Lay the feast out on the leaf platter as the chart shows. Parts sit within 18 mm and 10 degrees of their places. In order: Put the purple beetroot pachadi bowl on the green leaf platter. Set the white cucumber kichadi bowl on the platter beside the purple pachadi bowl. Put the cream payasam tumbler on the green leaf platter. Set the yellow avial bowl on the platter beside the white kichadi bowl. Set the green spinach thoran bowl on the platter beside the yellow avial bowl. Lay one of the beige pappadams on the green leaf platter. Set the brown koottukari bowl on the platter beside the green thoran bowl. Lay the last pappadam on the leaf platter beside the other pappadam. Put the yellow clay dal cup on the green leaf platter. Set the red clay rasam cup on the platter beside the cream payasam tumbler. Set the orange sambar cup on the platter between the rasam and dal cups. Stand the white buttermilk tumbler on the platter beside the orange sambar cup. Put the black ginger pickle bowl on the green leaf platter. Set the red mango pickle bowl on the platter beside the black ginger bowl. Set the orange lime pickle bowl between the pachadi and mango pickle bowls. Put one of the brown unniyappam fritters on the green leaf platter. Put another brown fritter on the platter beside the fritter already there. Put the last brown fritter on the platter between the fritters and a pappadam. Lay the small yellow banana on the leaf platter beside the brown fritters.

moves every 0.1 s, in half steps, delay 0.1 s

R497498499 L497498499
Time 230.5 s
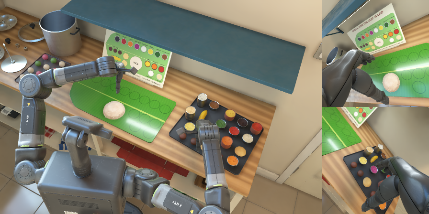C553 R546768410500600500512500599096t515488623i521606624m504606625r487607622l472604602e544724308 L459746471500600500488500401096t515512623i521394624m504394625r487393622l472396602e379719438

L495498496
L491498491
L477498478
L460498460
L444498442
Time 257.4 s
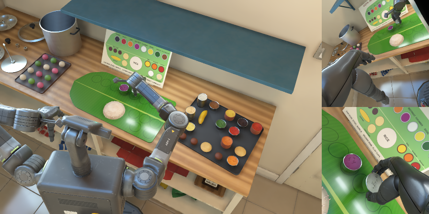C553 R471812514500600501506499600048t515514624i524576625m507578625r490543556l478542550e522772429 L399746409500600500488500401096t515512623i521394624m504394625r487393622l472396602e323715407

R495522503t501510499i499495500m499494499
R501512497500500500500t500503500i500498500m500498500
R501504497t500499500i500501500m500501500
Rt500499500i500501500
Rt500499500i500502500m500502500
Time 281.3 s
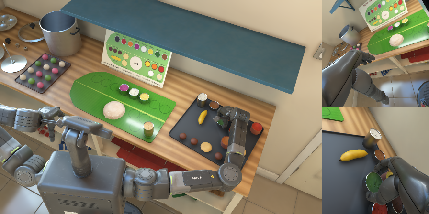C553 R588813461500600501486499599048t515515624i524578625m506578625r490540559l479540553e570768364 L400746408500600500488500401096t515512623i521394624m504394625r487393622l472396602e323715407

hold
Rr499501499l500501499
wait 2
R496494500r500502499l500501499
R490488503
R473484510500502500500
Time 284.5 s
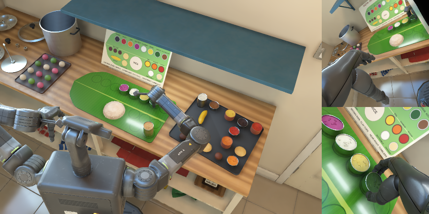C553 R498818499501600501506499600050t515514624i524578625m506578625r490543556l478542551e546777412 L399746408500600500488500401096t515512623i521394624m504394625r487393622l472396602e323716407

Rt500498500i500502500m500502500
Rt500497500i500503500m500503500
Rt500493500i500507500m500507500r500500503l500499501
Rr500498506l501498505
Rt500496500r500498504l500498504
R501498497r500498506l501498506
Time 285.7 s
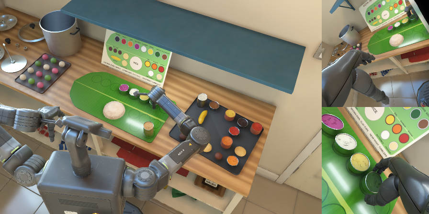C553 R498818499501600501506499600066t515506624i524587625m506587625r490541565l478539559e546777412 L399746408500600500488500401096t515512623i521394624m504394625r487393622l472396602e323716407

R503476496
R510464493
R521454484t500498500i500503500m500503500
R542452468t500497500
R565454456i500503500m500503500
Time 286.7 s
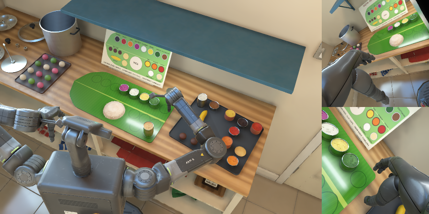C553 R518804485501600502506498600072t515503624i524590625m506590625r490540566l478539559e561770392 L400746408500600500488500401096t515512623i521394624m504394625r487393622l472396602e323716407

R593496437
R594498434
R592498435
R593498437500498500500
R591498437
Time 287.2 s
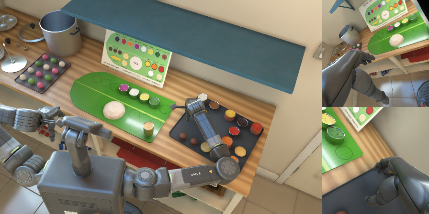C553 R545805467500600501506499600072t515503624i524590625m506590625r490540566l478539559e569767368 L400746408500600500488500401096t515512623i521394624m504394625r487393622l472396602e323716407

R591498437
R590496438
R591498437
R591498437
R593498437
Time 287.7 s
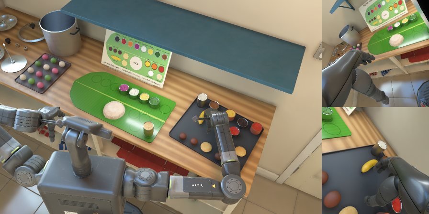C553 R568804450500600502504498600072t515503624i524590625m506590625r490540566l478539559e570762348 L400746408500600500488500401096t515512623i521394624m504394625r487393622l472396602e323716407

R591496437500498500500e493490454
R590498438
R590498438
R588502439
R582504445
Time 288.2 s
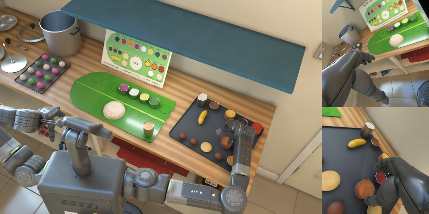C553 R592804434500600502504498600072t515503624i524590625m506590625r490540566l478539559e568759336 L400745408500600500488500401096t515512623i521394624m504394625r487393622l472396602e323716407

R565508456
R548508467
R526508481
R511506492
R502502499
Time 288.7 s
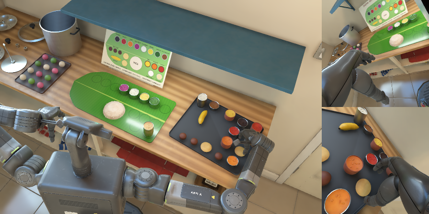C553 R608807423500600502504498600072t515503624i524590625m506590625r490540566l478539559e568758333 L400745408500600500488500401096t515512623i521394624m504394625r487393622l472396602e323716407

hold
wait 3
R497498504
R496498505
hold
hold
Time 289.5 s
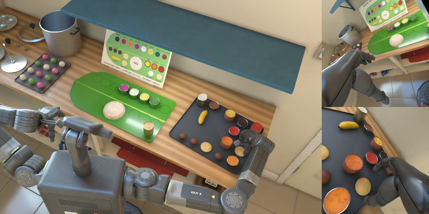C553 R608807423500600501504499600072t515503624i524590625m506590625r490540566l478539559e568758334 L400745408500600500488500401096t515512623i521394624m504394625r487393622l472396602e323716407

hold
R498506501
R500518500
R499532498
R499540498
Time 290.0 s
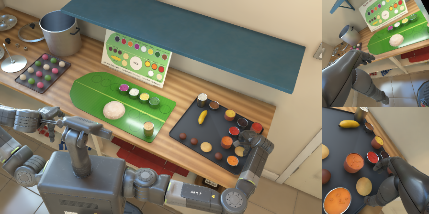C553 R608810423500600501504499600072t515503624i524590625m506590625r490540566l478539559e568758334 L400745408500600500488500401096t515512623i521394624m504394625r487393622l472396602e323716407

R498546501
R498546501
R498536501
R498524501
R498512501
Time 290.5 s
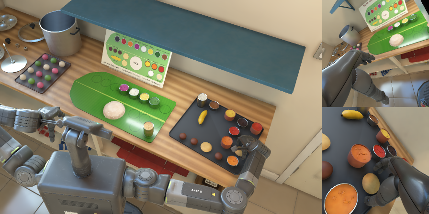C553 R608821423500600501504499600072t515503624i524590625m506590625r490540566l478539559e568759335 L400745408500600500488500401096t515512623i521394624m504394625r487393622l472396602e323716407

hold
hold
hold
R498498501
R498502501
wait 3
Rt500502500i500499500m500499500
Rt500508500i500494500m500494500
Rt500513500i500488500m500488500
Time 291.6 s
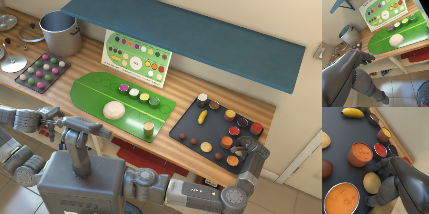C553 R608822423500600501504499600072t515503624i524590625m506590625r490540566l478539559e568759335 L400746408500600500488500401096t515512623i521394624m504394625r487393622l472396602e323716407

Rt500513500i500488500m500488500
Rt500504500i500499500m500499500r500500499
Rt500507500i499499500m500499500r500500497l501501498
hold
R496498502r500500497l501500497
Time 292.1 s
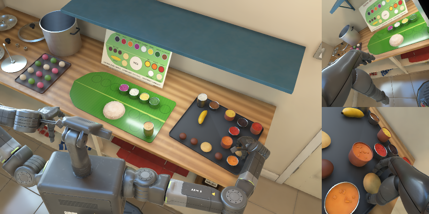C553 R608822423500600501504499600056t515510624i524581626m506582625r490540565l478539559e568759335 L400745408500600500488500401096t515512623i521394624m504394625r487393622l472396602e323716407

R496490502t500507500i500497500m500498500r500500497l500500498
R498480501m500497500r500500497l500500498
R498468501m500496499r500500497l500501498
R498464501i500496500r500501498
R498462501l500501498
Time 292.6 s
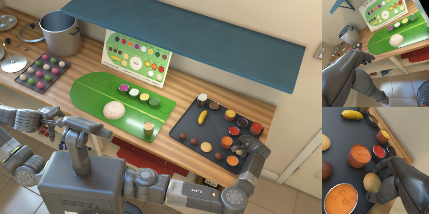C553 R608819423500600501504499600052t515513625i524580626m506581626r490540561l479540555e568758335 L400745408500600500488500401096t515512623i521394624m504394625r487393622l472396602e323716407

R498472501
hold
R498496501
hold
hold
R498492501
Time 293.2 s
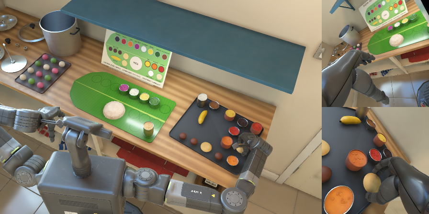C553 R608814423500600501504499600052t515513625i524579626m506580625r490541560l478541553e568758334 L400745408500600500488500401096t515512623i521394624m504394625r487393622l472396602e323716407

R496482502
R485470506
R471460513499498498500
R447460524
R421466535500498500500t501507500m500498500r500501499e499504494
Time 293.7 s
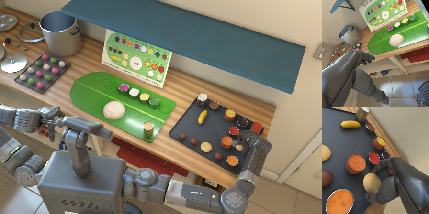C553 R606810423500600501504499600052t515513625i524579626m506580625r490541560l478541553e568757333 L400745408500600500488500401096t515512623i521394624m504394625r487393622l472396602e323716407

R402478541
R393488546500498500500
R390498548500496500500
R389498551
R389500551
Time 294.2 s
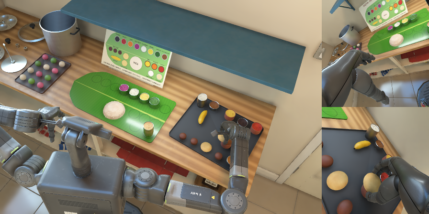C553 R582804435501600501501499600052t515513625i524579626m506580625r490542559l478541553e568758334 L400746408500600500488500401096t515512623i521394624m504394625r487393622l472396602e323715407

R388498549501498502500
R388498549
R390498548500496500500
R390498548
R390498548500498500500
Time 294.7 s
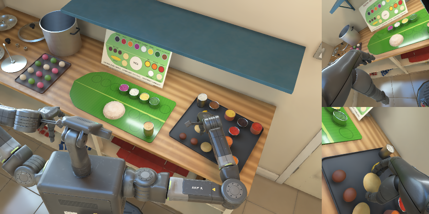C553 R554804447500600502499498600052t515513625i524579626m506580625r490542559l478541553e570761346 L400745408500600500488500401096t515512623i521394624m504394625r487393622l472396602e323715407

R390498548500498500500
R388498549
R388498549500498500500
R388498549500496500500e476520608
R389498546
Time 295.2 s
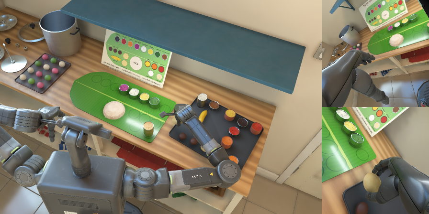C553 R526804460500600501497499600052t515513625i524579626m506580625r490542559l478541553e569768370 L400746408500600500488500401096t515512623i521394624m504394625r487393622l472396602e323715407

R390498545
R389496546501498502500
R390498548
R390498545500496500500
R390498545e429502592
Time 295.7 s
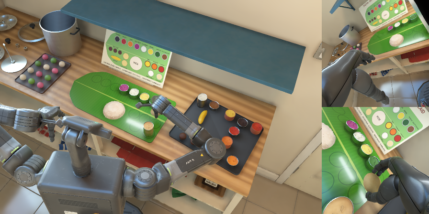C553 R497804473500600501495499600052t515513625i524579626m506580625r490542559l478541553e558772398 L400746408500600500488500401096t515512623i521394624m504394625r487393622l472396602e323715407

R390498545502498499500e422498587
R393498546502498499500e418498580
R390498545e413500574
R393496546501498502500e408496565
R390496545501496502500e402494559
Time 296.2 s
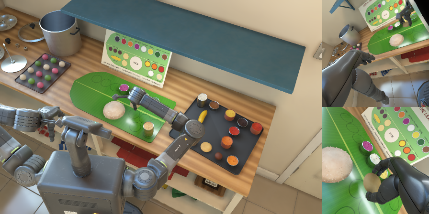C553 R470804486501600501493499600052t515513625i524579626m506580625r490542559l478541553e538773420 L399746409500600500488500401096t515512623i521394624m504394625r487393622l472396602e323716407

R392498544
R392502544502498499500
R392502544
R395510545503498501500
R402524541e395498520
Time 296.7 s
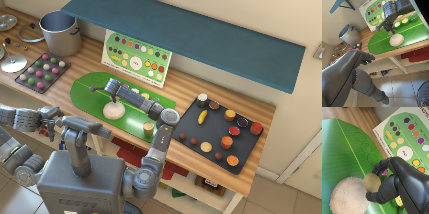C553 R441805498501600501491499600052t515514625i524579626m506580625r490542559l478541553e511771434 L399746409500600500488500401096t515512623i521394624m504394625r487393622l472396602e323715407

R419538535503498501500e411500511
R437544527503498501500e430498506
R461546516501498502500e455498501
R484544509e480496501
R496538502e494500501
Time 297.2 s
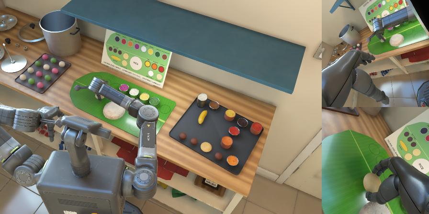C553 R421814507501600501489499599052t515514625i524579626m506580625r490542559l478541553e490771437 L399746409500600500488500401096t515512623i521394624m504394625r487393622l472396602e323715407

R502528499t500505499
R502514499t500503500i500499500m500499500
R504506498t500499500i500501500m500501500
R504500498
Rt500499500i500502500m500502500
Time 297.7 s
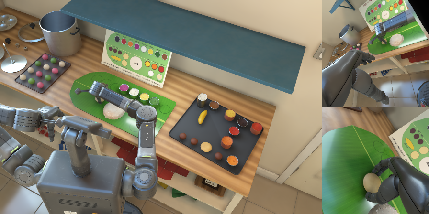C553 R421821507500600501489499599053t515513625i524580626m506581626r490542559l478541553e489772437 L399746409500600500488500401096t515512623i521394624m504394625r487393622l472396602e323715407

Rt500498500i500502500m500502500
R501498497t500496500i500504500m500504500
Rt500494500i500506500m500506500r500499503l500499502
Rt500498500i500502500m500502500r500499505l500499504
R502488499t500496500i500505500m500504500
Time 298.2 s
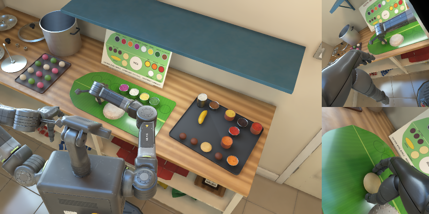C553 R421821507500600501489499599061t515509625i524585626m506585626r490542559l478541553e489772437 L399746409500600500488500401096t515512623i521394624m504394625r487393622l472396602e323715407

R504478498r500499504l500500503
R512462498r500500502
R525448496500502500500r500500502l500500502
R549438494500504500500r500500501
R573434493500506500500e563464496
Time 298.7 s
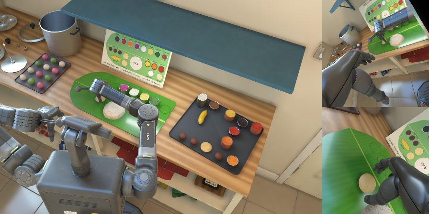C553 R423815507500600501490499599069t515505625i524589626m506589626r490541565l478540558e492769437 L399746409500600500488500401096t515512623i521394624m504394625r487393622l472396602e323715407

R596436492500506500500l501499501
R602440491500506500500
R608456490499508498500
R611468491499508498500
R615482490498508501500e586492470
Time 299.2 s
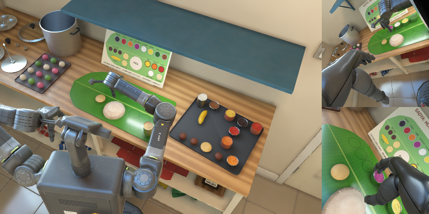C553 R446800505500600502495498600070t515505625i524589626m506589626r490540566l479539560e511762434 L399746408500600500488500401096t515512623i521394624m504394625r487393622l472396602e323715407

R617492490498508501500e584496466
R619496489500508500500e583500460
R619498489500508500500e577504457
R617496490500508500500
R616498488500508500500
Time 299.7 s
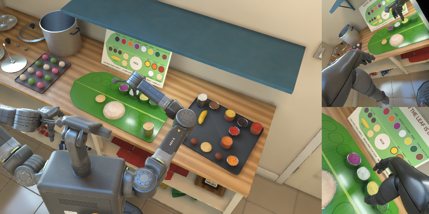C553 R476798503500600502503498600070t515505625i524589626m506589626r490540566l479539560e533761424 L399746409500600500488500401096t515512623i521394624m504394625r487393622l472396602e323715407

R614500489500508500500
R617498490500510500500
R615498490499510498500e550498453
R617498490499508498500e545496453
R615498490500508500500e541498453
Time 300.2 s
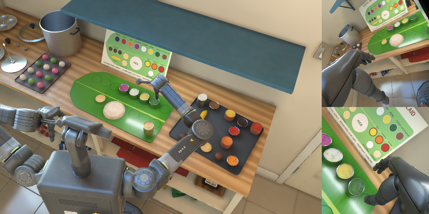C553 R506798500500600501510498599070t515505625i524589626m506589626r490540566l479539560e549763411 L400746409500600500488500401096t515512623i521394624m504394625r487393622l472396602e323715407

R615496490500508500500
R615498490500508500500
R615498490500508500500
R617498490500510500500
R614496489500510500500
